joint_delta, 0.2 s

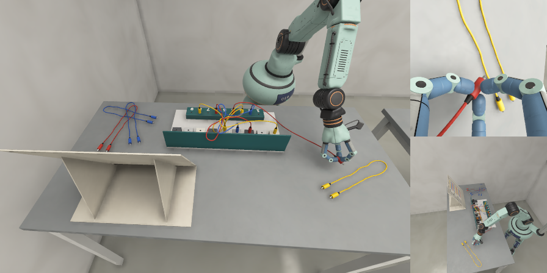R joints 33 32 105 82 24 -49, 538 -267 55, 60 2 -80, 44 -85 31, 11, tips 0 -15 132, 10 6 135, -12 8 133. Torso joints 255. Base. Camera 644 -931 688, -58 34 -74, 52 85 -2

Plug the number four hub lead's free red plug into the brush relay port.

R528479481406528583489t500505497i501500503m506494495 B500500500
